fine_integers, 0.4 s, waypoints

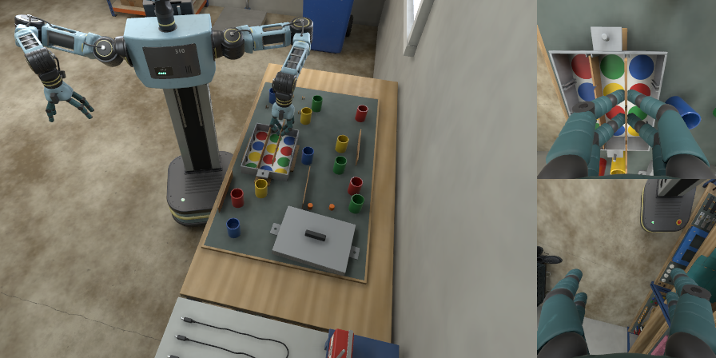R 296 -370 232, 0 0 -100, 0 100 0, 112, tips 19 -66 131, 19 66 131, -19 66 131, -19 -66 131. L 350 396 109, 4 -3 -100, 35 94 -1, 0, tips 19 6 131, 19 -7 131, -19 -7 130, -19 7 130. Base. Camera 1359 204 1135, -60 8 -80, 13 99 1
29633,-36968,23190,13,-31395,-15,11170,1858,-6584,13116,1857,6568,13122,-1857,6568,13122,-1857,-6568,13122,34958,39555,10942,5546,30426,-313,0,1860,611,13087,1857,-732,13098,-1857,-700,13047,-1857,667,13031,0,0,0

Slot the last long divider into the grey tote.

29617,-36960,23200,13,-31406,-15,11170,1858,-6583,13117,1857,6567,13123,-1857,6567,13123,-1857,-6567,13123,34788,39686,9103,5681,30415,-322,0,1860,-692,12431,1857,1200,12113,-1857,1000,12119,-1857,-1055,12098,4,0,-3
